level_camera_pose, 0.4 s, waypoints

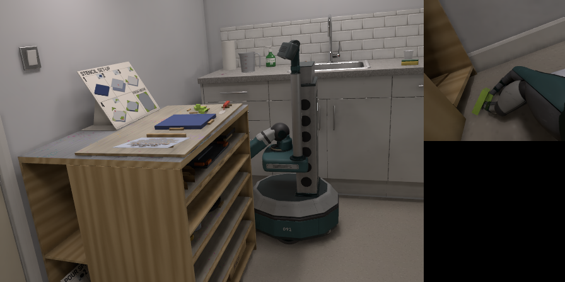R -264 1214 2121, -63 49 -60, -69 0 72, 10, tips 15 28 124, 16 62 126, 6 44 74. Base. Camera 1227, -3 28 96, 100 9 0
R434804780437549440431500572010t500500500i500500500m500500500 B500500500

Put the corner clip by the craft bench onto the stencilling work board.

R434800781437549440431500572000t500509498i501491498m500500495
